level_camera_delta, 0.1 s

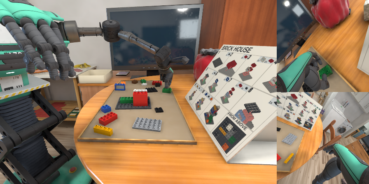R -182 47 273, 0 100 0, 91 0 -43, 96, tips 15 -12 123, 21 106 124, 4 107 126, -13 107 122, -28 104 102. L 164 249 750, 0 100 3, -40 2 -92, 20, tips 17 -23 107, 17 -71 108, 6 -43 74, -10 -40 66, -21 -40 59. Base. Camera 287, -1 34 94, 100 3 0

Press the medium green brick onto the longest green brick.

R500500500t500500500m500500500r500500500 L500501500500500500499t500500499i500500500m500500500r500500500l500500500 B500500500
